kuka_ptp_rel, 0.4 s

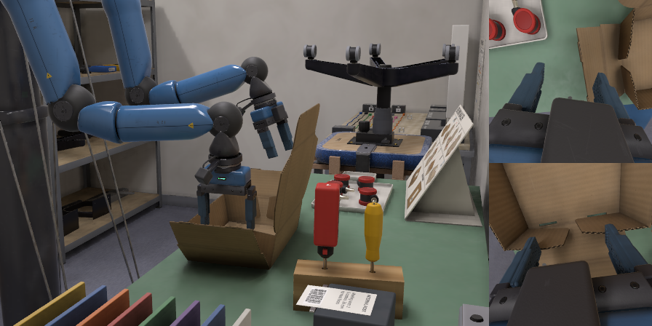R joints -9 11 82 4 -92 -80, 496 -129 94, 0 7 -100, 100 0 0, 91. L joints 8 3 105 3 -89 -31, 515 268 179, 34 -1 -94, -36 -92 -12, 70. Torso joints 802. Base. Camera 874 -1248 486, -28 93 -22, 96 29 0

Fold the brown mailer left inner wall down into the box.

R: GRIP(92.3)
L: PTP_REL {A1 7.23, A2 -2.11, A3 -3.27, A4 2.97, A5 7.05, A6 7.70}
